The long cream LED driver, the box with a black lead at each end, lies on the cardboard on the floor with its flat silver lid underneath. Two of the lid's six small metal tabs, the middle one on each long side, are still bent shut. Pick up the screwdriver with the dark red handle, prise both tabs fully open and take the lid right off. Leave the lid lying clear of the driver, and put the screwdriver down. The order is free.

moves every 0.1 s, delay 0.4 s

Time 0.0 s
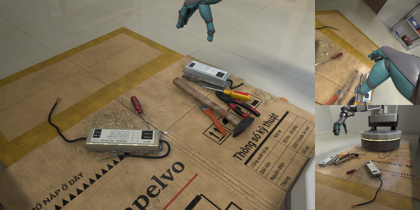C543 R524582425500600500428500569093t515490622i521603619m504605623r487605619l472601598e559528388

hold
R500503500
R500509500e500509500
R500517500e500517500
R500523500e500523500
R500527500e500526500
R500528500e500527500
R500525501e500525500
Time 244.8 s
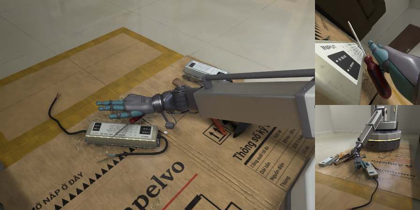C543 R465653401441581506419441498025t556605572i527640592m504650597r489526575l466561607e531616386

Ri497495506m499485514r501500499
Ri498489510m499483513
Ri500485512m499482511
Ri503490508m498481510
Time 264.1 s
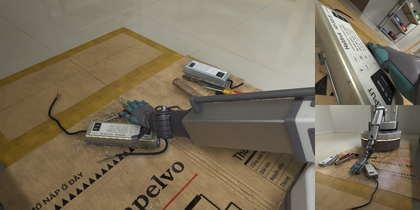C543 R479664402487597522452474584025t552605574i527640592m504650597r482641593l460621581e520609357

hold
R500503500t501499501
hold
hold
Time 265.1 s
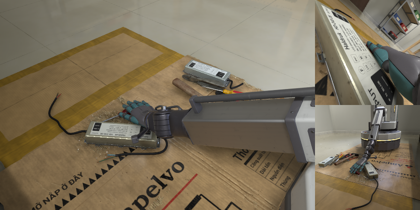C543 R479664402487597522452475584027t557603575i527640592m504650597r482641593l460621581e519610358

R497501504t498501500
Rt498501500
hold
hold
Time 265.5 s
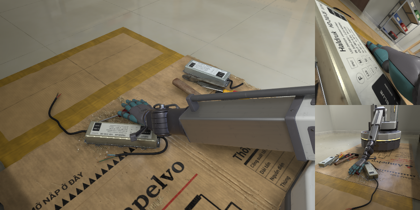C543 R477665405487597522452474584027t557603575i527640592m504650597r482641593l460621581e517611360

R500492500
R500483500t498500500
R500477501499501500500t499500500
R500476502498501499500
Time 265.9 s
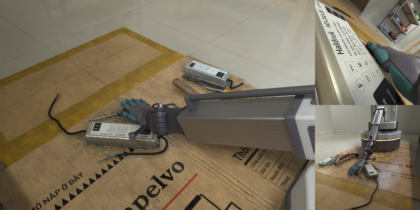C543 R477665406487597523452474584026t556604574i527640592m504650597r482641593l460621581e517611360

R500472505496503498500t501500500
R500470507494505497500
R500469509492506496500
R499470509491506496500
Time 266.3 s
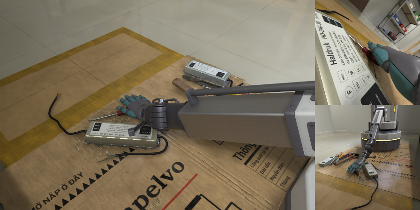C543 R477658406487597522453475584026t554604574i527640592m504650597r482641593l460621581e517603361

R499476508493505496500
R500483506495504497500
R501491503
R500496501499501500500
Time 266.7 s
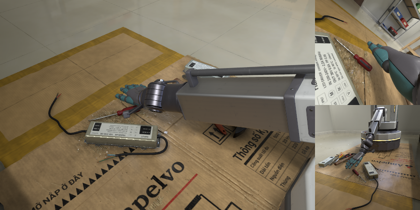C543 R477646408493599513458485589026t556604574i527640592m504650597r482641593l460621581e513589366

hold
hold
Rl500500499
Rt510494503i499496506m500498503r500499501
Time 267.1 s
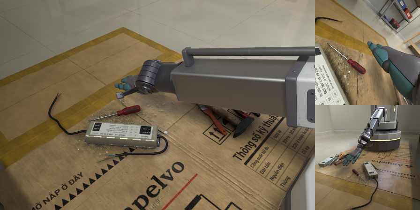C543 R477640410496600507462492592026t556604574i527640592m504650597r482641593l460621581e511583368

Rt521472517i499489512m501488512r501480516l500496505
Rt516443535i498475521m502473520r503436524l505466521
Rt487419544i498473519m502466521r507406502l514430514
Rt443411532i498475515m501468515r508415474l519423490
Rt442437515m500479507l513445473
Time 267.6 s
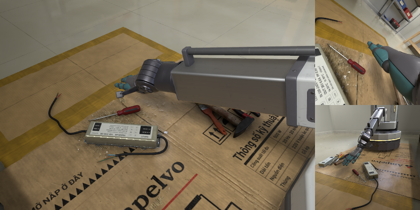C543 R477639410496600507462492592027t560601576i526638595m504649598r482640594l460621581e511583368

Rt462467501l510477477
Rt487486497m500496500r500495489l507495491
R500501501t496497498i500498501m500497500r500497492l503498493
R498505505498502499500t497503498i500495502m500495500
